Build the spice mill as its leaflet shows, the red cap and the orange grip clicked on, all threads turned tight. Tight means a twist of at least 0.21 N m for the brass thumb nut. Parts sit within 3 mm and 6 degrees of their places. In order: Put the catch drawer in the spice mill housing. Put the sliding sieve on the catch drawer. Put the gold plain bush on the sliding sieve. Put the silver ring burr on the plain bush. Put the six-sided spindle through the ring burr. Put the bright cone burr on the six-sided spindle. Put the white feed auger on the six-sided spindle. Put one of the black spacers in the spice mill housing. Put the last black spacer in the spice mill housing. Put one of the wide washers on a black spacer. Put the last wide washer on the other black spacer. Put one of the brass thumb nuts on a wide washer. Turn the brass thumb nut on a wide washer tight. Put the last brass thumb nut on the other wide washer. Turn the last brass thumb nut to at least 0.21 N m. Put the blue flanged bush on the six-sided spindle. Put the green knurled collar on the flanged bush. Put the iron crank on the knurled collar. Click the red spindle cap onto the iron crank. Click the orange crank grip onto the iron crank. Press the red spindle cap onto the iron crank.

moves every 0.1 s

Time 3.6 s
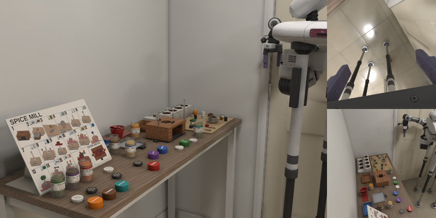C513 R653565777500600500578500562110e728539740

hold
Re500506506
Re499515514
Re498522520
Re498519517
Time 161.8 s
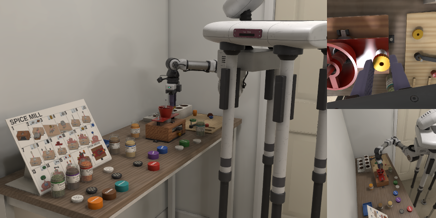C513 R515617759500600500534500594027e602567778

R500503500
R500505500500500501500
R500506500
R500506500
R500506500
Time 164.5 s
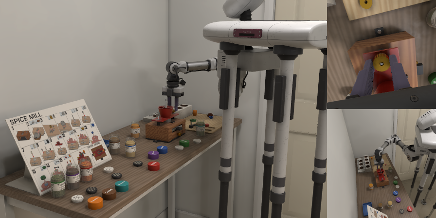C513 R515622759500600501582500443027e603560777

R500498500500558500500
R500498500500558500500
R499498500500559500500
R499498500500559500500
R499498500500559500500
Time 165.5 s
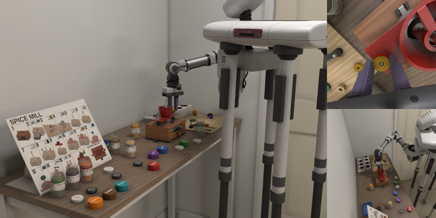C513 R515622759501600499412500453027e602548774

R499498500500559500500
R499498500500559500500e501499500
R499498500500559500500e501503501
R499498500500559500500
R500498500500558500500e499488496
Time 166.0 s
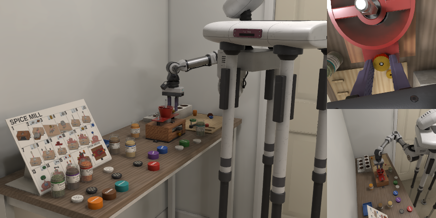C513 R515622759499600499414500551027e603548774

R500498500500555500510
R500498500500537499505
R500498500500513499500
R500498500500482500500
R500498500500457500500
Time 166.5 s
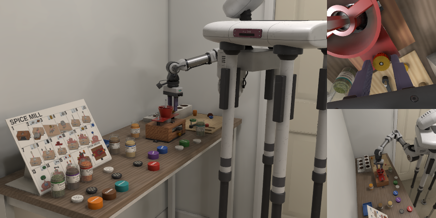C513 R515622759499600500435500576032e602544773

R500500500500444500500
R500501500500441500500e501520506
R500501500500442500500
R500500500500442500500
R500500500500442500500
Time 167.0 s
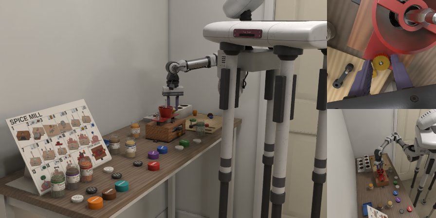C513 R515622759500600499403500478032e602553775

R500500500500441501500
R500500500500441501500
R501500500500442500500
R500500500500442500500
R500500500500442500500
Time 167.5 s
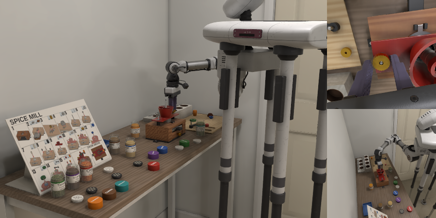C513 R515622759500600500468500405032e603559777

R500500500500442501500
R500500500500441500500
R500500500500441500500
R500500500500442500500e499514503
R500500500500442500500
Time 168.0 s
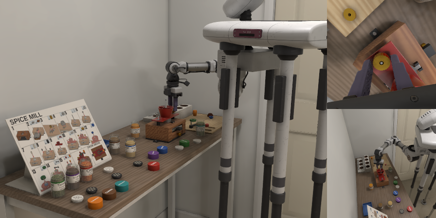C513 R515622759500600500563500423032e602565778

R500500500499442500500
R500500500500441500500
R500500500500441500500
R500500500500442500500
R500500500499442500500
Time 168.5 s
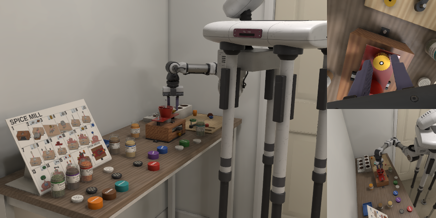C513 R515622759500600500599500513032e602570779

R500500500500442500500
R500500500500441500500
R500500500500441500500
R500500500500442500500
R500500500500442500500
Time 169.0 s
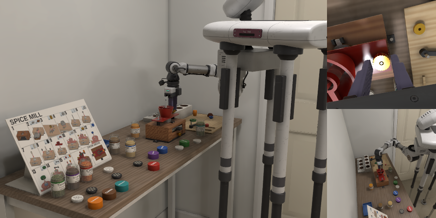C513 R515622759500600501541500591032e602573779

R500500500500445500468
R500500500500465500500
hold
hold
hold
